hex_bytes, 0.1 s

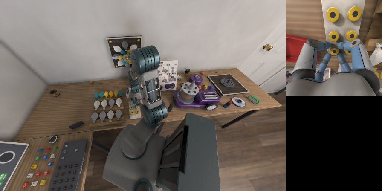R -62 721 484, 0 100 0, -79 0 62, 37, tips 0 -28 157, 27 0 157, 0 27 157, -27 0 157. Base. Head -69 52. Camera 782, 0 79 62, 100 0 0

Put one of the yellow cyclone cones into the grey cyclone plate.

800800800800800800CD48008257FD7D18007FE8007D37FF8348007FA800800800800800
